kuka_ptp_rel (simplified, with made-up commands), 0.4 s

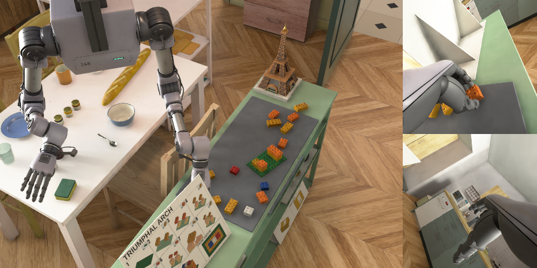R joints -17 17 137 152 53 -161, 454 -291 1104, 54 -45 -71, 79 -1 61, 96, tips 15 -12 123, 26 105 124, 5 106 125, -16 106 122, -40 102 103. L joints -12 4 97 16 -50 -21, 399 262 820, 0 0 -100, -96 28 0, 29, tips 15 -24 125, 22 -68 125, 5 -68 126, -11 -40 66, -27 -38 59. Torso joints 604. Base. Camera 1492 53 2356, -67 15 -72, 24 97 -3

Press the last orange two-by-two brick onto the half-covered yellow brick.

R: PTP_REL {A1 0.05, A2 -0.02, A3 -0.03, A4 0.01, A5 -0.01, A6 -0.03}
L: PTP_REL {A1 -0.19, A2 0.11, A3 1.10, A4 -0.13, A5 -0.86, A6 0.36}
L: GRIP(10.3)
L: SET_thumb({thumb_x 4.4, thumb_y -43.7, thumb_z -19.1})
L: SET_index({index_x -1.7, index_y 16.9, index_z -7.4})
L: SET_middle({middle_x 0.0, middle_y 22.4, middle_z -9.6})
L: SET_ring({ring_x 0.2, ring_y 0.1, ring_z -2.7})
L: SET_little({little_x 0.3, little_y -0.1, little_z -2.1})
